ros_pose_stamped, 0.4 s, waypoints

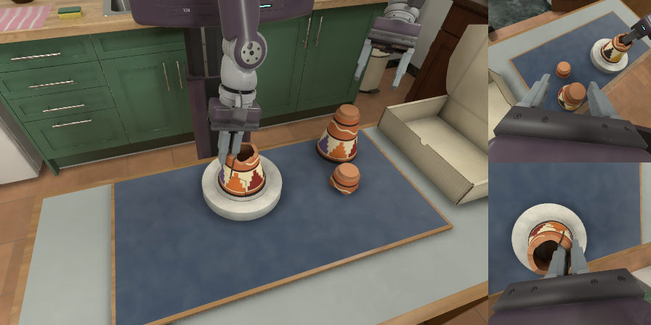R 394 -52 127, 21 -20 -96, 3 -98 21, 12. L 320 299 234, 56 -45 -69, -62 -79 1, 70. Camera 824 -108 561, -68 15 -72, 20 98 1
right_pose: {position: {x: 0.3939, y: -0.0521, z: 0.1265}, orientation: {x: 0.989, y: 0.024, z: 0.102, w: 0.102}}
right_gripper: {position: 0.0120}
left_pose: {position: {x: 0.3199, y: 0.2990, z: 0.2339}, orientation: {x: 0.870, y: -0.300, z: 0.368, w: 0.132}}
left_gripper: {position: 0.0698}

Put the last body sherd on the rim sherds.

right_pose: {position: {x: 0.3945, y: -0.0505, z: 0.1209}, orientation: {x: 0.989, y: 0.025, z: 0.103, w: 0.101}}
right_gripper: {position: 0.0000}
left_pose: {position: {x: 0.3198, y: 0.2989, z: 0.2340}, orientation: {x: 0.870, y: -0.300, z: 0.368, w: 0.132}}
